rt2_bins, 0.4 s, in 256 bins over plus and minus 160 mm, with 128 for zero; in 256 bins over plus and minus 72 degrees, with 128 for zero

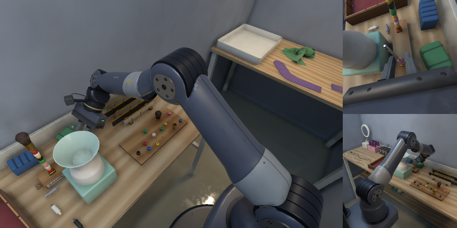R 668 110 87, 0 67 -74, 100 0 0, 24. Base. Camera 225 267 659, 33 -59 -73, -82 -56 8

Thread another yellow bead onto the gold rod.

0 114 94 147 128 128 120 203 128 128 128
